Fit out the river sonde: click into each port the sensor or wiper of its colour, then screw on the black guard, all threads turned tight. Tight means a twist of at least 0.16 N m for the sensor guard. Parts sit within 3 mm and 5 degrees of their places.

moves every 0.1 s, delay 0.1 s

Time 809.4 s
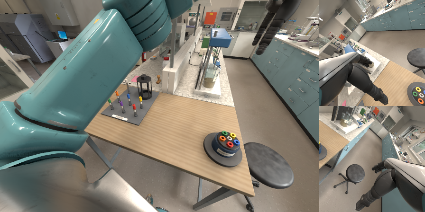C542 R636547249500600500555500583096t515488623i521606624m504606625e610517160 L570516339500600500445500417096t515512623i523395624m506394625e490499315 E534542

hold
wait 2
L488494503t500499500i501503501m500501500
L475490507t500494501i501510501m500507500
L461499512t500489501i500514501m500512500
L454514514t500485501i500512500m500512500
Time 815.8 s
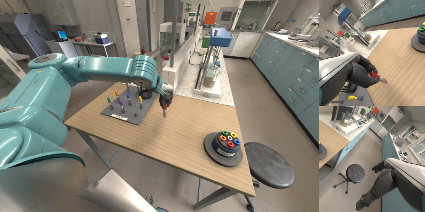C542 R636547249500600500555500583096t515488623i521606624m504606625e610517160 L510579344500600501443500418007t515464624i525443625m507441625e426533338 E534542

L549490472
L550490473e559490506
L550490473e560489500
L550490472e559489495
L550490472e558490490
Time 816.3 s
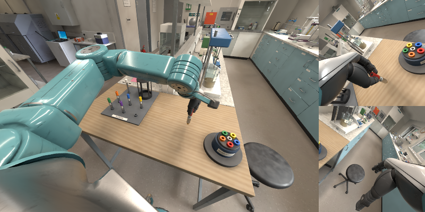C542 R636547249500600500555500583096t515488623i521606624m504606625e610517160 L536574330500600500443500418007t515464624i525443625m507441625e458528340 E534542

L550492473e556494486
L550493473e553494482
L550497472e551495478
L549503472500501499500
L540512477
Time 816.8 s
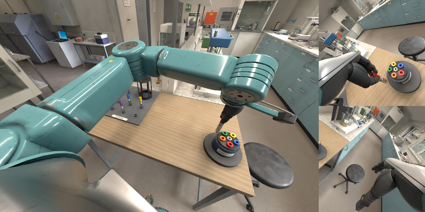C542 R636547249500600500555500583096t515488623i521606624m504606625e610517160 L562571316499600500443500418007t515464624i525443625m507441625e487526330 E534542

L526520486
L512519494
hold
L500502500
hold
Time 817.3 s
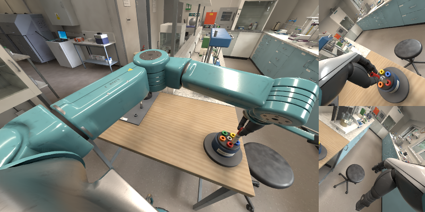C542 R636547249500600500555500583096t515488623i521606624m504606625e610517160 L572578310500600500443500418007t515464624i525443625m507441625e493529326 E534542

hold
Lt502488497m499507497
hold
hold
L499500501
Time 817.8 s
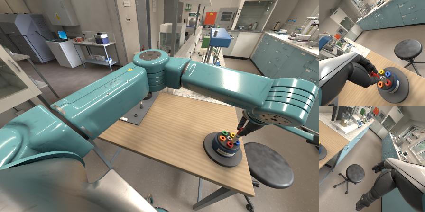C542 R636547249500600500555500583096t515488623i521606624m504606625e610517160 L572578310500600500442500418007t516464625i525442625m506441625e493530326 E534542

hold
hold
hold
L501502499501499501500
L501506499
L500508499501500501500
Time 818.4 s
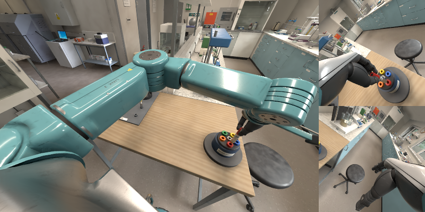C542 R636547249500600500555500583096t515488623i521606624m504606625e610517160 L572578311500600501443501418007t516464625i525442625m506441625e494530326 E534542

L500509500
L500508500
L500507500
hold
hold
